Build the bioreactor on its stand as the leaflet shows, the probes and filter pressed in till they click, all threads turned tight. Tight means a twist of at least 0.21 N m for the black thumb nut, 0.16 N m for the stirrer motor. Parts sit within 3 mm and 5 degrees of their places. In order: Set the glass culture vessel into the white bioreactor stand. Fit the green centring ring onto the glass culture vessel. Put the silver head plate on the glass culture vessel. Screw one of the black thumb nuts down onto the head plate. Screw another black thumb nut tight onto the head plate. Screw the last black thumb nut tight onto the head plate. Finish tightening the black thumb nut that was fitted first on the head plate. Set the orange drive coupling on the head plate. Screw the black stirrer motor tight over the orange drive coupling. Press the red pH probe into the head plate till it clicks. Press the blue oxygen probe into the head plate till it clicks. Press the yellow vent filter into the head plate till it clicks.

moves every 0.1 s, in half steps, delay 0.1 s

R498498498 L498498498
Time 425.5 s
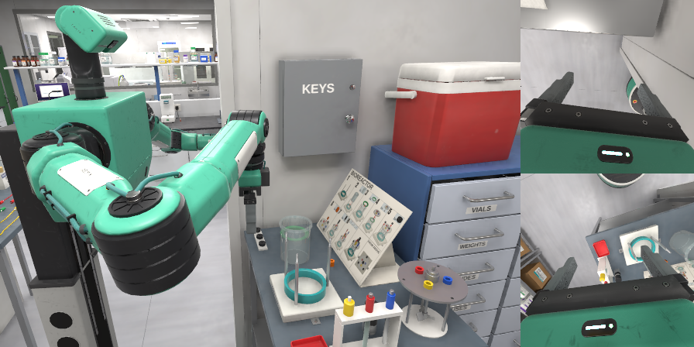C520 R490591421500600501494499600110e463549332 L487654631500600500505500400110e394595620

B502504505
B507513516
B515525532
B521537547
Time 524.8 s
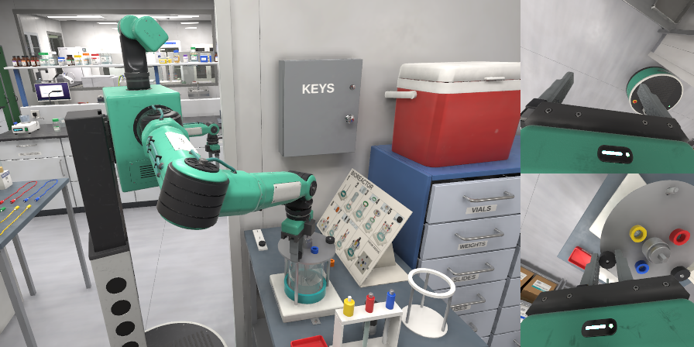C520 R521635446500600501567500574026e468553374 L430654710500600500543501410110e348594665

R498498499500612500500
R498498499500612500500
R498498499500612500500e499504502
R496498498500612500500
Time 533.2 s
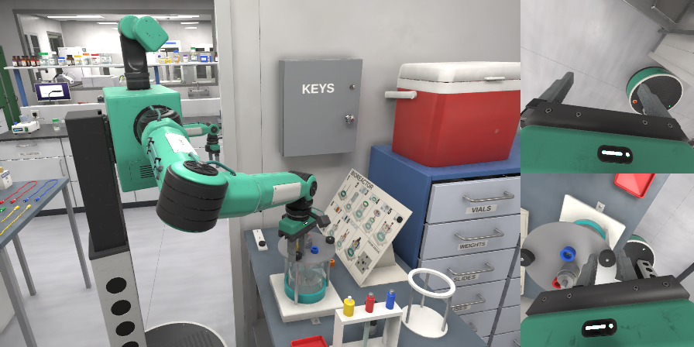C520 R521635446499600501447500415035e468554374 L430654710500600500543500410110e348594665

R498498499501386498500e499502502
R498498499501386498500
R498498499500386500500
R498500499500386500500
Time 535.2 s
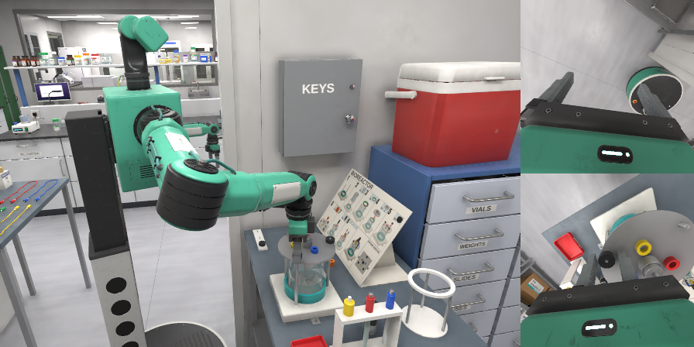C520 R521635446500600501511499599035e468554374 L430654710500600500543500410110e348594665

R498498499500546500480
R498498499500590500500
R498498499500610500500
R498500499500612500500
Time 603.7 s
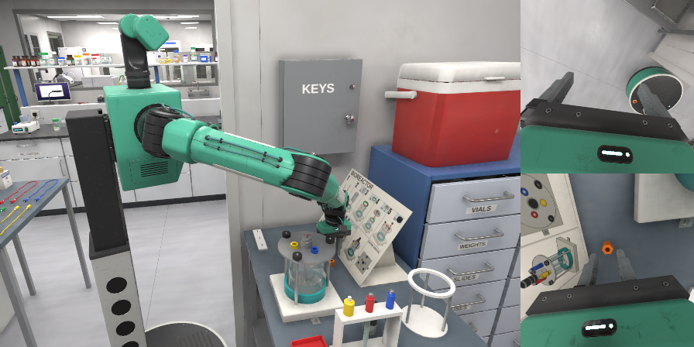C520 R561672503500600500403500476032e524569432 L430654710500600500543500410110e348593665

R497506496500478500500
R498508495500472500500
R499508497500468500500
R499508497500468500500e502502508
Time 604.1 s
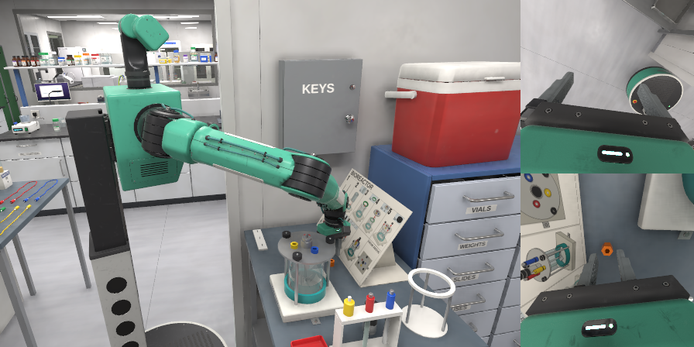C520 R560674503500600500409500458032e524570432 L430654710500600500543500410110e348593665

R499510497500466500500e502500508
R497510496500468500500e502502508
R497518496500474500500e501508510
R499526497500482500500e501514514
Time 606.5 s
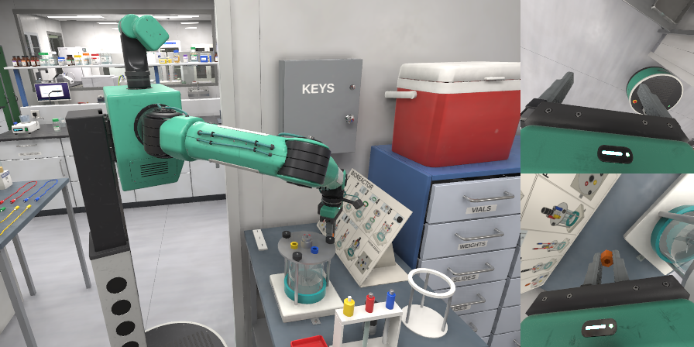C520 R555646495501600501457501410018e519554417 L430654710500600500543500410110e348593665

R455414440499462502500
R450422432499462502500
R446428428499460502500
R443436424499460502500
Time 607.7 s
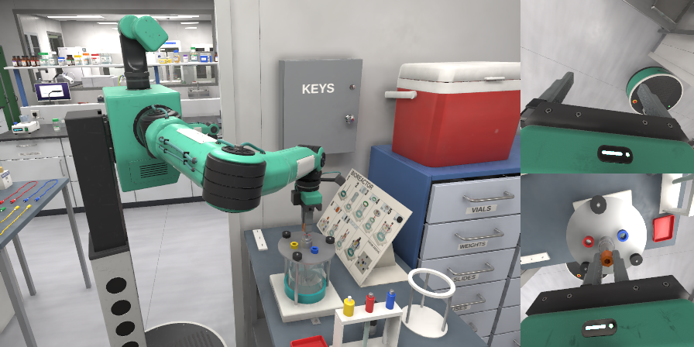C520 R530622462501600500517500401018e485550382 L430654710500600500543500410110e348594665

hold
R498500499
R498504499
R500506500
R500508500502498501500
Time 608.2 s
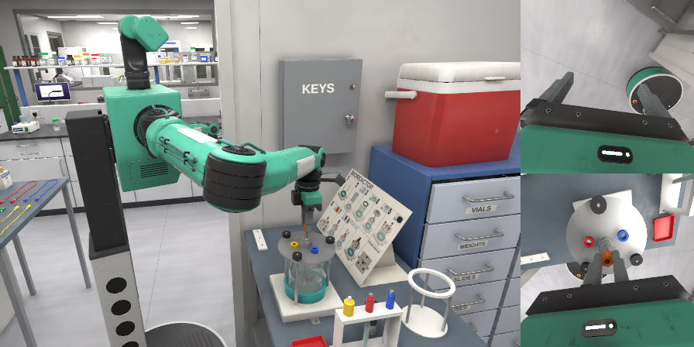C520 R530623462500600500517500401018e485551382 L430654710500600500543500410110e348594665

R500508500
R498510499
R496508498
R496508498
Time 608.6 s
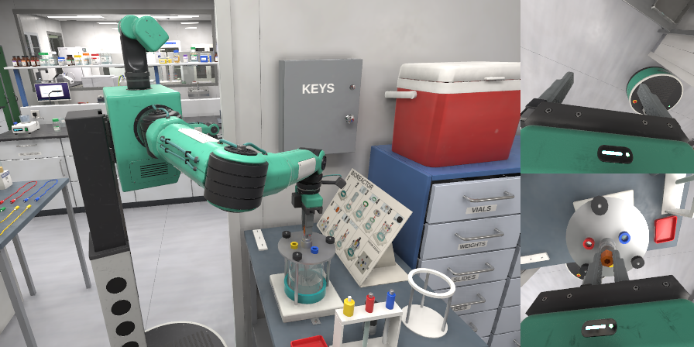C520 R530625462500600501518501402018e485551382 L430654710500600500543500410110e348594665

R498508499
R498510499
R498508499
R498508499
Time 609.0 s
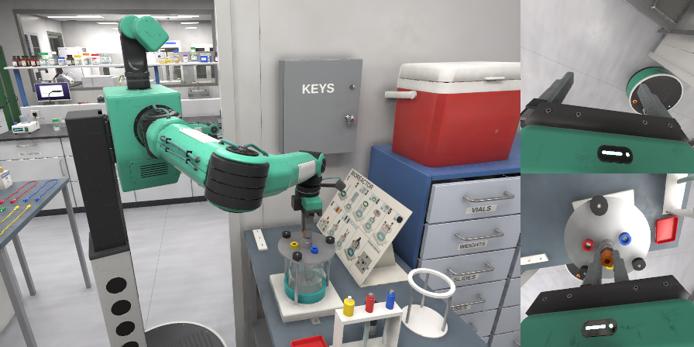C520 R530627462500600501518501402018e486551382 L430654710500600500543500410110e348594665

R498508499
hold
hold
hold
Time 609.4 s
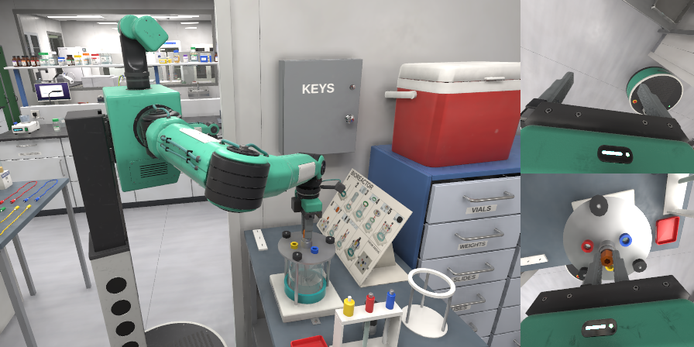C520 R530628462500600501518501402018e486551383 L430654710500600500543500410110e348594665

R498500499
hold
hold
hold
R498498499
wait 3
R498498499500500500512
hold
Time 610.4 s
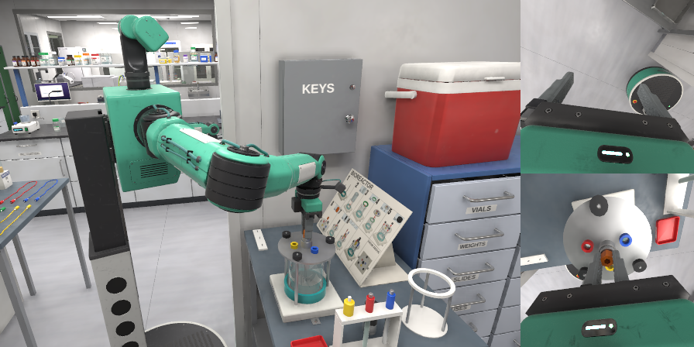C520 R530628462500600501518501402018e486551383 L430654710500600500543501410110e348594665

hold
hold
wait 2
R499480497
R500462496500496500500
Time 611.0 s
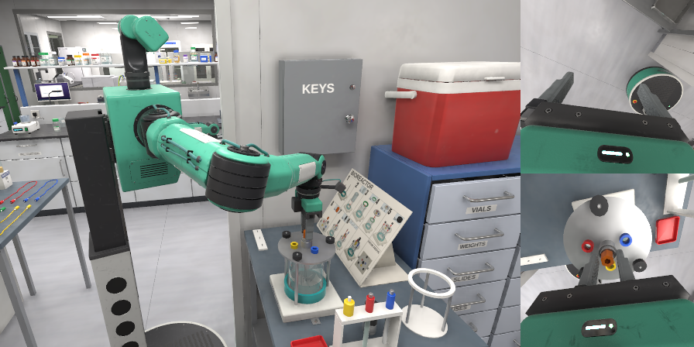C520 R530626462500600501518501402030e486551382 L430654710500600500543500410110e348594665

R511456488498484499500
R524462477498472499500
R538476468497464501500
R544492460497462501522
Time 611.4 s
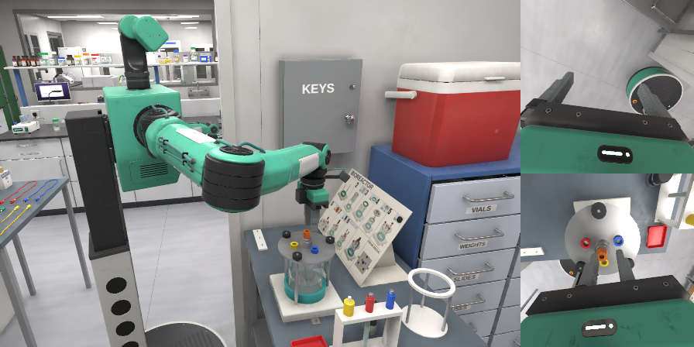C520 R535619458500600499535499406030e484550381 L430654710500600500543500410110e348594665

R547510459497462501500
R545520458497462501500
R541528461497460501500
R540532464497460501500
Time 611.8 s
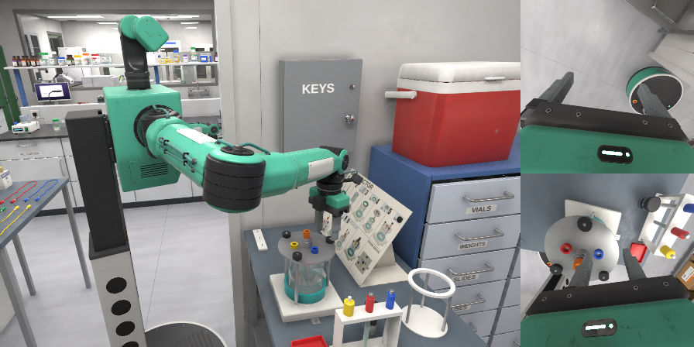C520 R545622450500600498560498420052e485551382 L430654710500600500543500410110e348594665

R539536466497460501500
R539538466497462501500
R536540467497462501500
R535542469497460501500
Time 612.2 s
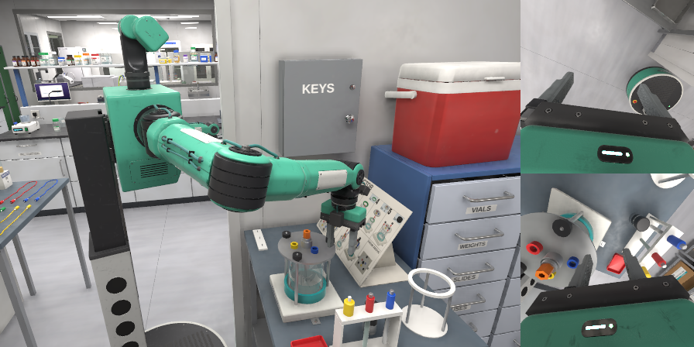C520 R553631443500600496580498440052e488551384 L430654710500600500543501410110e348594665

R535542469497460501500
R535544469497462501500
R532544470497462501500
R531546471497460501500e526502519
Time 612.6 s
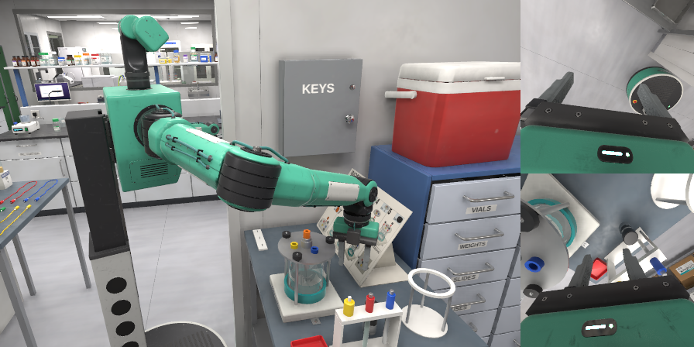C520 R561640437500600494593498465052e492553387 L430654710500600500543501410110e348594665

R531546471497460501500e527502521
R532546474499462502500
R527544476498464504500
R522540480496468503500
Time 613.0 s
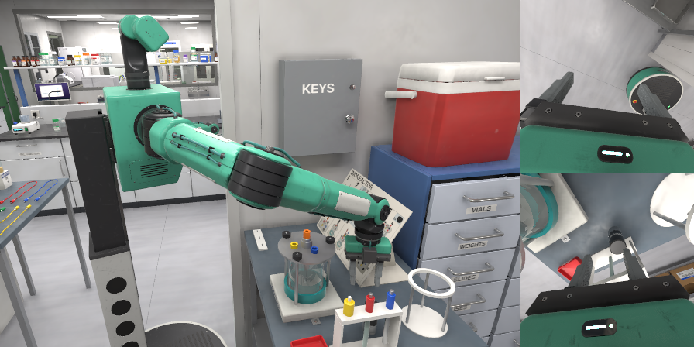C520 R568650432500600493600499492052e497554391 L430654710500600500543501410110e348594665

R515532485497476501500
R506522492500484500500
R500510496500492500500
hold
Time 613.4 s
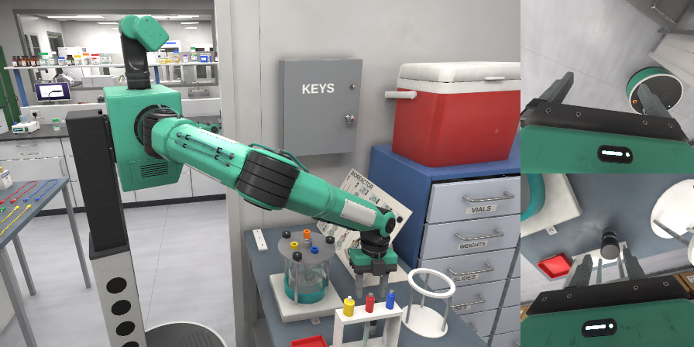C520 R570656430500600491600500505052e499555393 L430654710500600501543501410110e348594665

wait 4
R497498501
hold
hold
hold
R502514496
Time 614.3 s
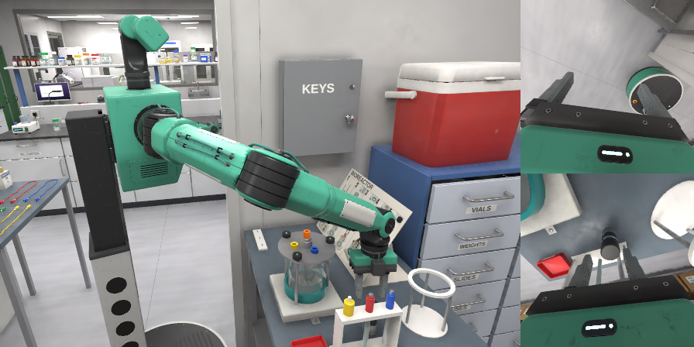C520 R570656430500600491600500505052e499555393 L430654710500600500543501410110e348594665

R506530494
R506542494
R504544493
R498542495
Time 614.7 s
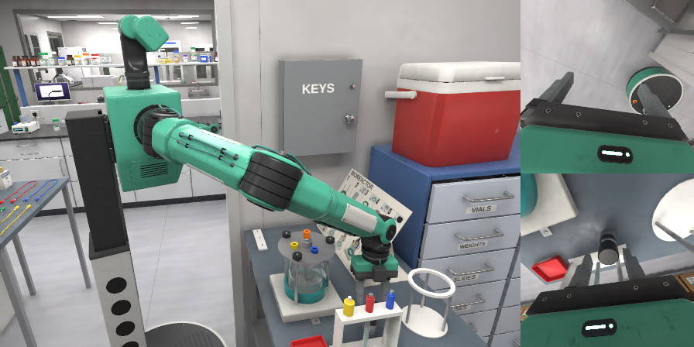C520 R571661429500600491600500505052e501557395 L430654710500600500543501410110e348594665

R497532496
R497516496
hold
hold
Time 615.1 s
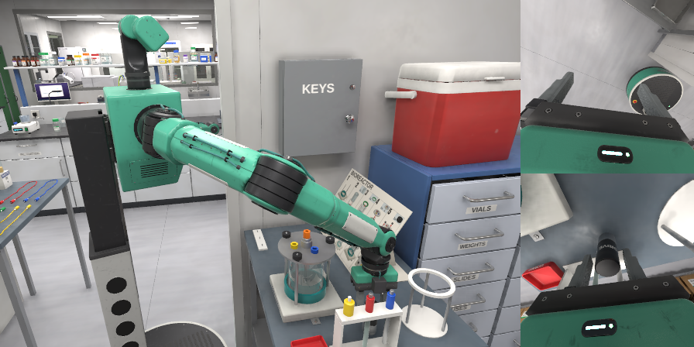C520 R571669428500600491600500505052e503560397 L430654710500600500543501410110e348594665

R497498501500498500460
R497498501500498500460
R498498499500500500460
R498498499500500500490
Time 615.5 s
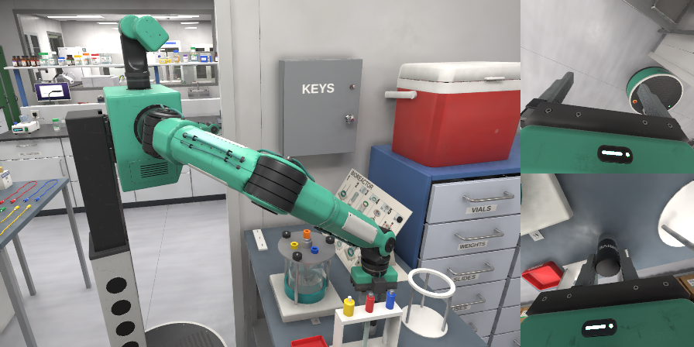C520 R571668429500600491600500506037e503560397 L430654710500600501543501410110e348594665

R498498499500500500490
R498498499501500498490
hold
hold
hold
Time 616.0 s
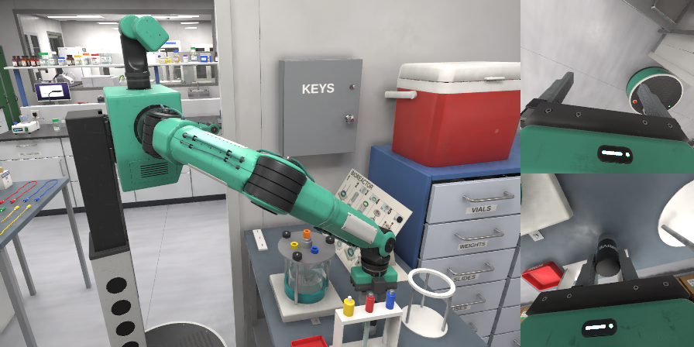C520 R571668428501600492600500505037e503560397 L430654710500600500543501410110e348594665

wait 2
R498480499500496500500
R497460501500490500500
R496436503502478501500e486474483
R493422505502470501500
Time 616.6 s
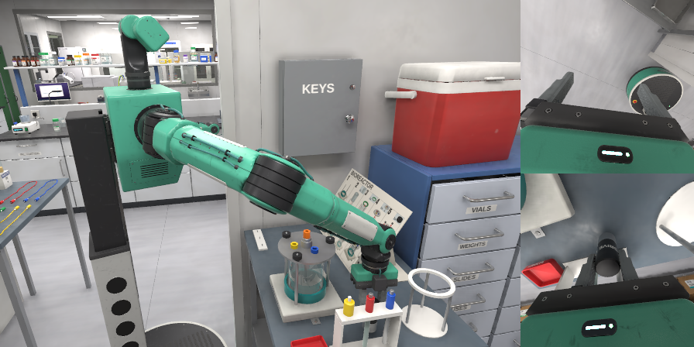C520 R571664429501600492599500510037e501557394 L430654710500600500543501410110e348593665

R488416509502466501500
R482418513502464501500
R479418518502462501500
R473422520502462501500
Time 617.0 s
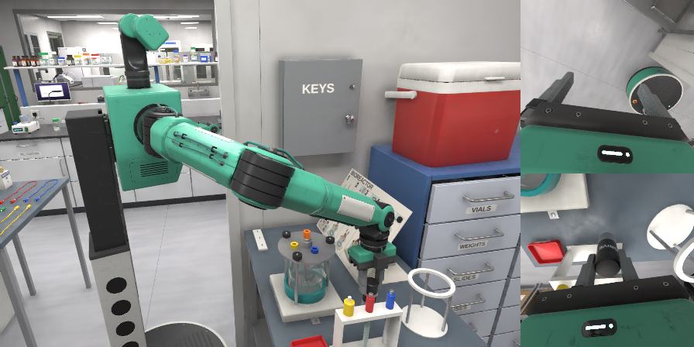C520 R569647431503600494593500536037e494552388 L430654710500600500543501410110e348593664

R469426524502464501500
R466428529500464500500
R462430532500464500500
R459432535500462500500
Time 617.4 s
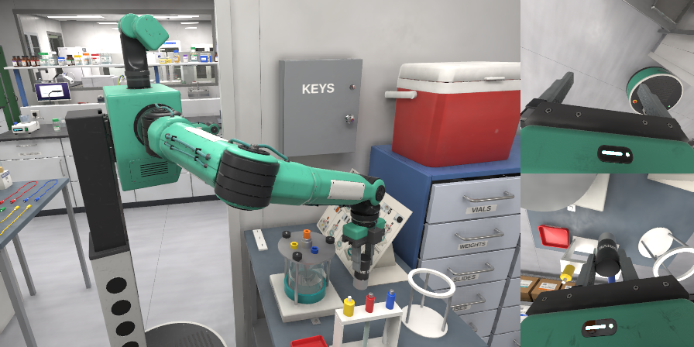C520 R562632436505600495580499559037e488551384 L430654709500600501543501410110e348593664

R455438537502462501500
R454440539502464501500
R451444540500464500500
R449446541500464500500
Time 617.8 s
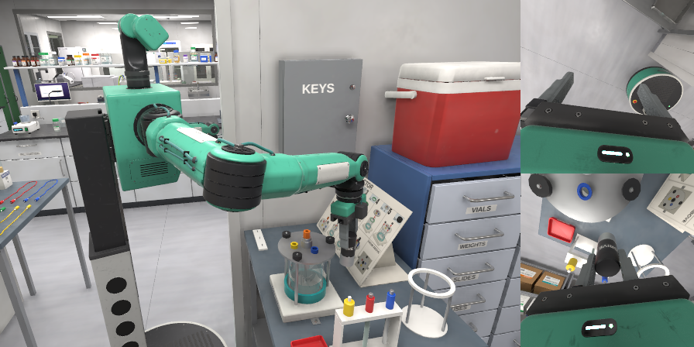C520 R553619444506600497562499579037e483550381 L430654710500600500543501410110e348593664

R448448542500464500500
R445450543500464500500
R447452544500464500500
R446458541500464500500
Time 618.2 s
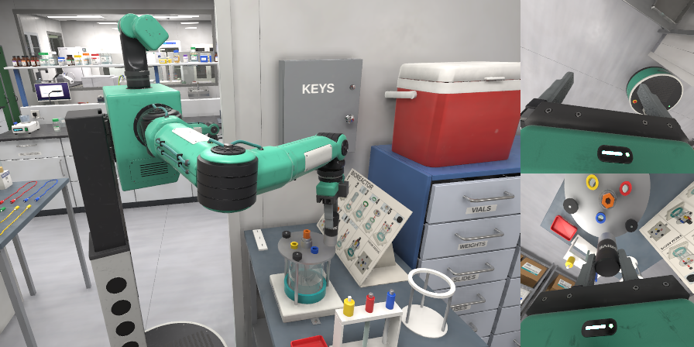C520 R542609453507600498539499592037e481549380 L430654710500600500543501410110e348593664

R447474540500468500500
R452492535500472500500
R462502528500478500500
R475506516500486500500
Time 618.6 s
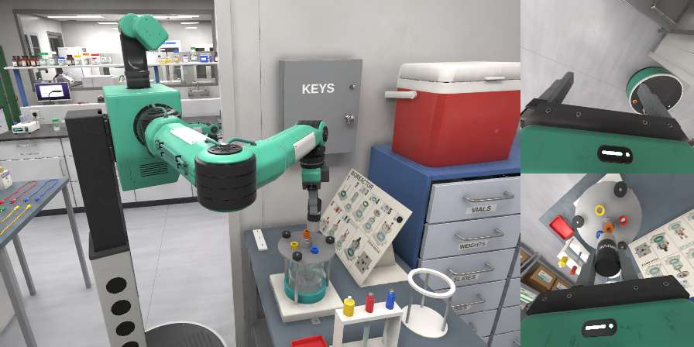C520 R532605461508600499517499599037e482549380 L430654710500600500543501410110e348593664

R487504507500492500500
hold
hold
R498498499
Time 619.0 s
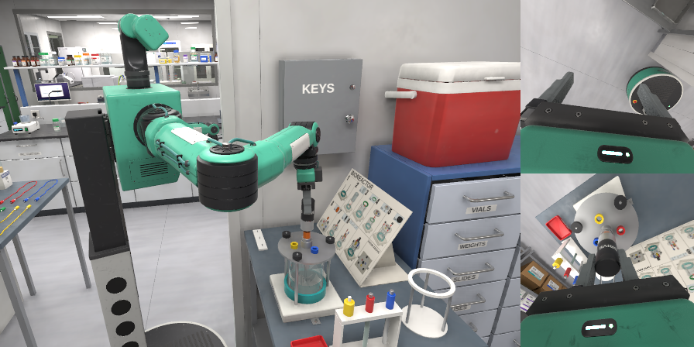C520 R530606462508600499512500599037e482549380 L430654710500600500543501410110e348593664

R496502498
R496506498
R496508498
R498508499
R498508499
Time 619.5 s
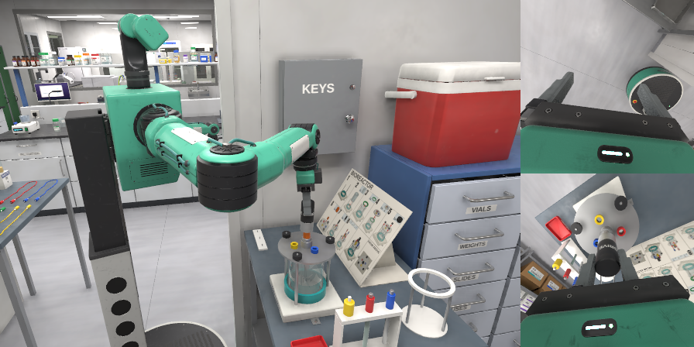C520 R530608462508600499512500599037e482549380 L430654710500600500543500410110e348593664

R498508499
R496508498
R496508498
R498508499
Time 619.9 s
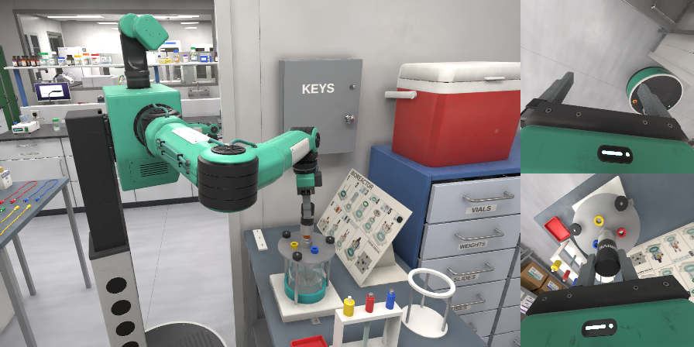C520 R530610463508600499512500599037e482550380 L430654710500600500543501410110e348593664

R498508499
R498508499
R498508499
R498508499
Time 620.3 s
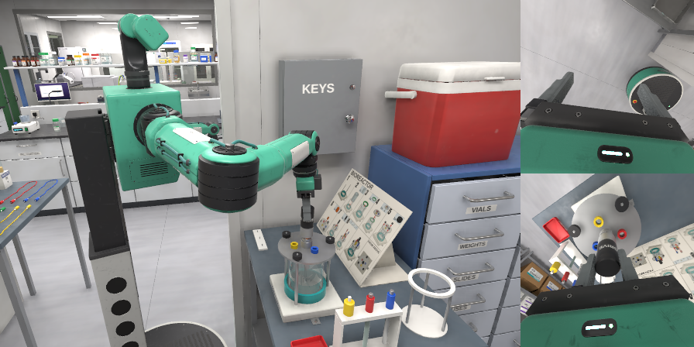C520 R530612463508600500512499599037e482550380 L430654710500600500543501410110e348593664

R496508498
R496508498
R496508498
R497504501502500501500
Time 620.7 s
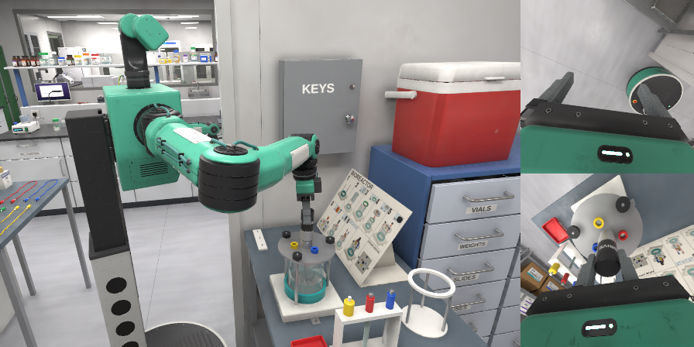C520 R530614462509600499512500599037e482550380 L430654710500600501543501410110e348593664

hold
hold
R498498499500500500500
hold
hold
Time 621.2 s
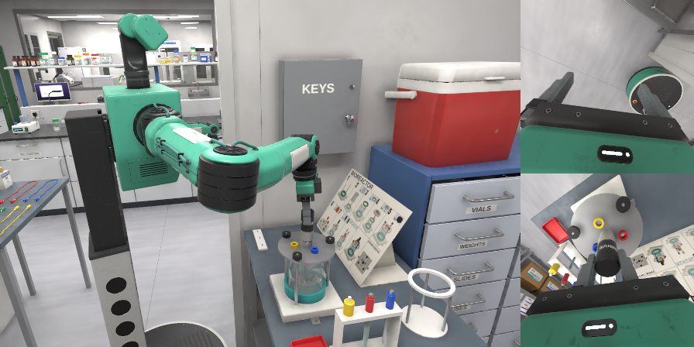C520 R530614462509600499512500599037e482550380 L430654710500600500543501410110e348593664

hold
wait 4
R498496499500500500512
R498498499
hold
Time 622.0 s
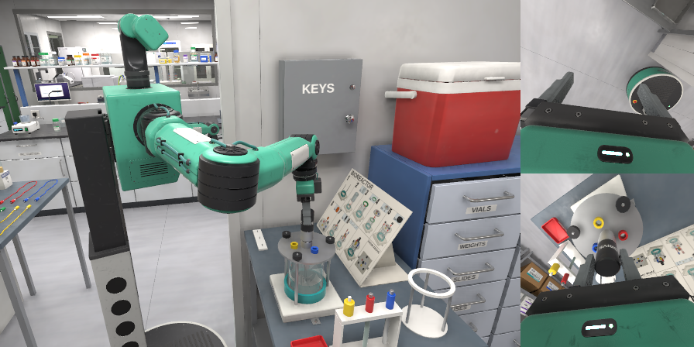C520 R530614462509600499512499599049e482550380 L430654710500600500543500410110e348593664

hold
hold
R498500499501500503500
R498502499502500508500
R497502501501500512500
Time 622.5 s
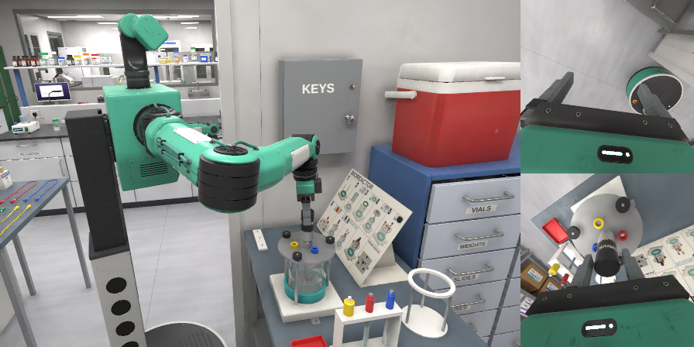C520 R530615463506600500512499599049e483550381 L430654710500600500543500410110e348593664

R498498499501500512500
hold
R497498496501500503500
R496498498
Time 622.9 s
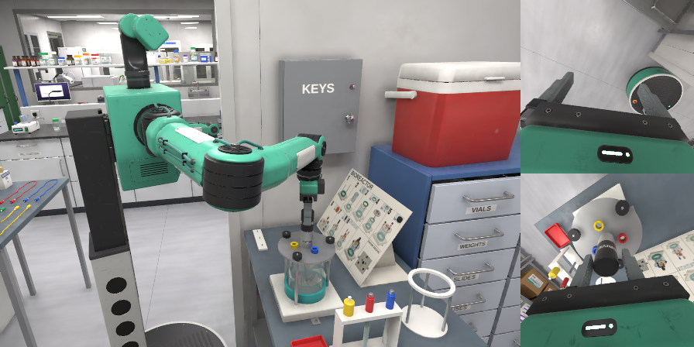C520 R530614463500600500512500599049e484550381 L430654710500600500543500410110e348593664

hold
R498498499500500500480
R499500497500528500500
R498500499500570500500
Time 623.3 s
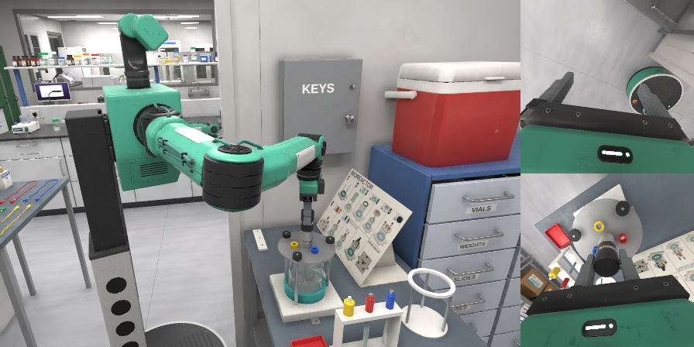C520 R530614462500600500519500598037e484550381 L430654710500600501543501410110e348593664

R500500500500598500500
R498500499501608498500
R498500499501610498500
R498500499501610498500
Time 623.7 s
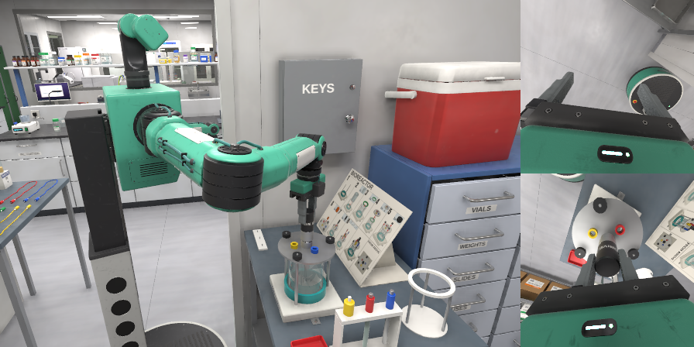C520 R530614463500600500574500567037e484550381 L430654710500600500543500410110e348593664

R498500499501610498500
R498500499501608498500
R496500498501608498500
R496498498501610498500
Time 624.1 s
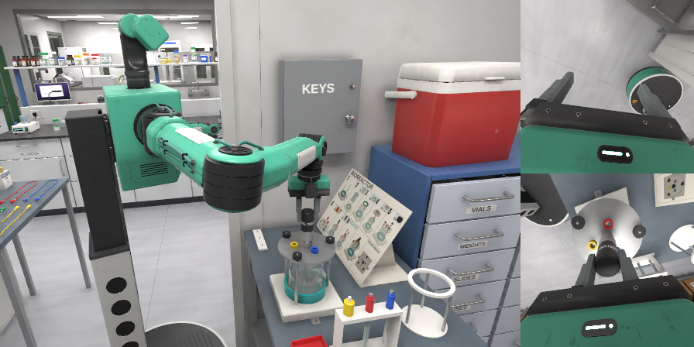C520 R530614463500600501599500485037e484550381 L430654710500600500543500410110e348593664

R496498498499610497500
R496498498499610497500
R494498499499610497500
R494498499499608497500
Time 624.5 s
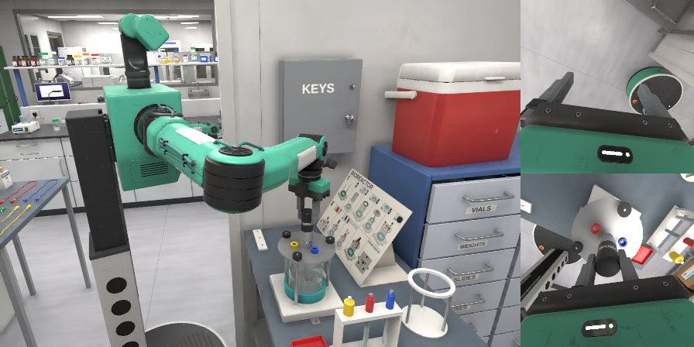C520 R531615463500600501566501425037e484550381 L430654710500600501543501410110e348593664

R494498499498608499500
R494498499500608500500
R493498501500610500500
R493498501500610500500
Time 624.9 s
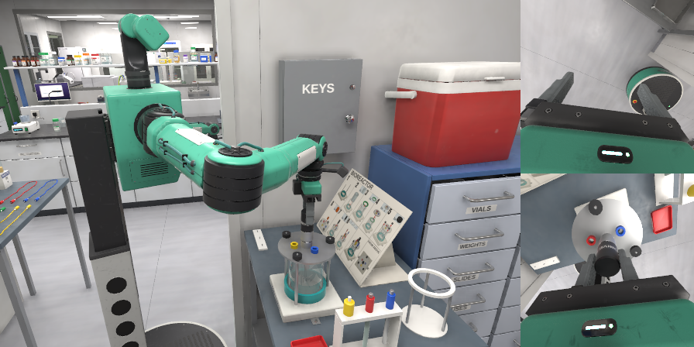C520 R531615462500600501484501401037e484551381 L430654710500600501543501410110e348593664

R493498501500610500500e505494503 Le504504500
R493498501500610500500
R494498503500612500500
R494498503501610498500
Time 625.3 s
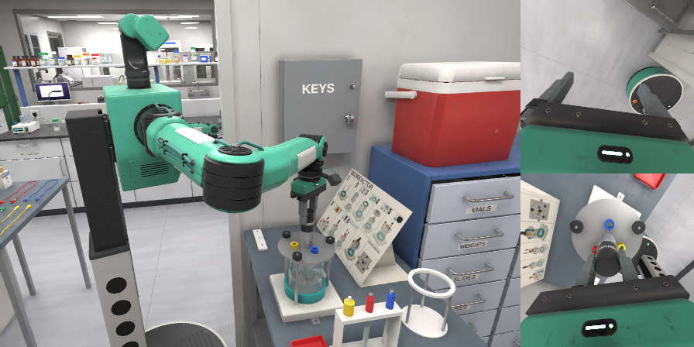C520 R531615462500600500418500442037e484550381 L430654709500600501543501410110e348593664

R494498503501608498500
R494498503501608498500
R495496504500586500500
R496496503500550500510
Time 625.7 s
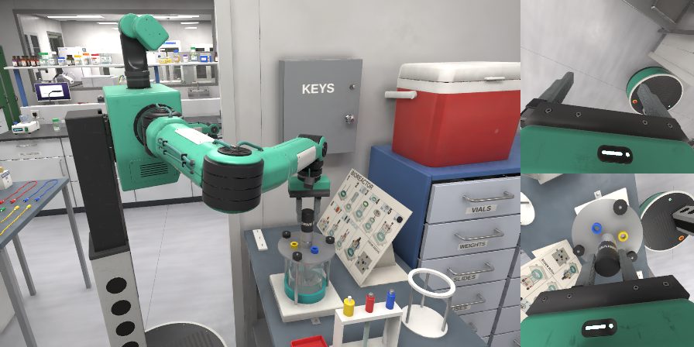C520 R530615462500600501400500505037e484550381 L430654709500600501543501410110e348593664

R496496503500492500500
R496496503500432500500
R497500501500396500500
R498500499500386500500
